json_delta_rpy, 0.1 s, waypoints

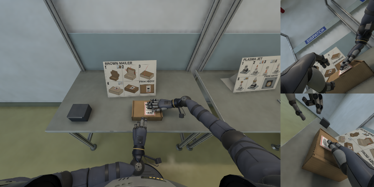R 536 -136 841, 7 30 -95, 18 94 31, 25, tips 55 104 74, 26 139 101, 1 149 106, -19 140 102, -40 124 83. L 394 -21 925, 85 -9 -52, -52 4 -85, 50, tips 15 -14 124, 24 -79 125, 6 -79 125, -10 -40 66, -21 -39 59. Base. Head 0 50. Camera 126 0 1542, 64 0 -77, 0 -100 0

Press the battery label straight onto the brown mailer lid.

{"right": {"position": {"x": -39.5, "y": 0.9, "z": -12.4}, "rotation": {"roll": -3.1, "pitch": 1.1, "yaw": 0.1}, "grip": 0.12, "thumb": {"thumb_x": 0.1, "thumb_y": 0.1, "thumb_z": 0.1}, "index": {"index_x": 1.0, "index_y": -2.0, "index_z": 2.0}, "middle": {"middle_x": 3.4, "middle_y": -7.3, "middle_z": 5.9}, "ring": {"ring_x": 1.9, "ring_y": -0.9, "ring_z": 1.9}, "little": {"little_x": 0.0, "little_y": 0.2, "little_z": 0.0}}, "left": {"position": {"x": -17.0, "y": 69.8, "z": 8.1}, "rotation": {"roll": 0.1, "pitch": 2.0, "yaw": 3.0}, "thumb": {"thumb_x": 0.1, "thumb_y": 0.1, "thumb_z": 0.0}, "index": {"index_x": 0.0, "index_y": -0.1, "index_z": 0.0}, "middle": {"middle_x": 0.0, "middle_y": -0.1, "middle_z": 0.0}, "ring": {"ring_x": 0.0, "ring_y": 0.0, "ring_z": 0.1}, "little": {"little_x": 0.2, "little_y": 0.0, "little_z": 0.1}}, "base": {"forward": 0.1, "left": 0.0, "turn_left": 0.0}, "head": {"pan": -0.5, "tilt": -0.3}}
